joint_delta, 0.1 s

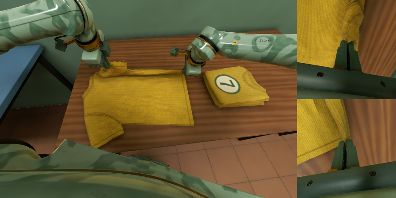R joints 109 24 -105 98 -133 78 -43, 600 -65 47, 41 8 -91, 89 18 41, 4. L joints 99 62 -78 128 115 -116 25, 481 270 113, 27 7 -96, 94 20 28, 2. Torso joints 207. Base. Head 14 60. Camera 191 16 423, 48 12 -87, 24 -97 0

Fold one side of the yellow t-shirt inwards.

R496514494536459492540499 L479514490556458513536499 E499500
